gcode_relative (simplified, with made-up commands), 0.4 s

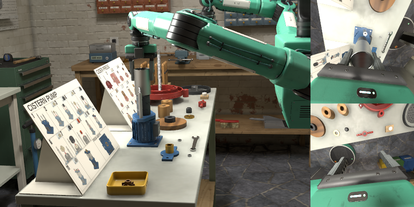R 432 -546 321, 0 0 -100, 0 -100 0, 110. L 641 19 255, 0 0 -100, -100 -1 0, 60. Base. Camera 294 1576 521, 19 -96 -23, -98 -18 -4

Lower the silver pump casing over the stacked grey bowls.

T2 G91 G1 X0.3 Y-0.4 Z-17.7 A0.0 B0.0 C0.0 S49.8
